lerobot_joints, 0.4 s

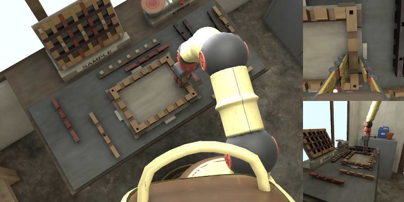R joints -5 30 43 87 0 19 -20, 555 43 54, 0 0 -100, 41 -91 0, 33. Torso joints 410. Camera 73 235 1479, 28 -3 -96, -15 -99 -1
{"j1.pos": -4.5, "j2.pos": 30.3, "j3.pos": 42.9, "j4.pos": 86.8, "j5.pos": 0.1, "j6.pos": 19.5, "j7.pos": -19.8, "grip.pos": 25, "t1.pos": 409.6}

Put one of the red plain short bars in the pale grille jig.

{"j1.pos": -7.9, "j2.pos": 29.3, "j3.pos": 39.8, "j4.pos": 85.2, "j5.pos": -0.2, "j6.pos": 25.4, "j7.pos": 3.1, "grip.pos": 18, "t1.pos": 409.6}
